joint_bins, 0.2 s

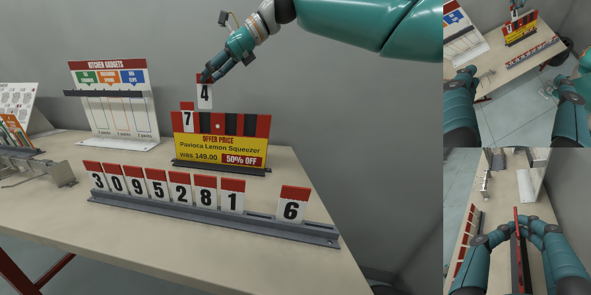R joints 81 34 -32 67 88 -68 56, 652 1 1072, 28 75 -60, 94 -34 2, 0, tips 0 -8 144, 12 6 146, -12 7 146. L joints 34 93 47 118 -55 104 -85, 293 319 1282, 50 -41 -76, -74 -66 -13, 126, tips 0 75 145, 12 -74 147, -12 -74 147. Torso joints 468. Base. Head -5 23. Camera 200 -7 1054, 92 -7 -39, -8 -100 0

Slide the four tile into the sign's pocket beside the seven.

126 128 127 132 124 131 136 1 128 128 128 128 128 128 128 128 128 128 128 128 128 128 128 128 255 128 128 128 128 128 128 128 128 128 128 128 128 128 128 128
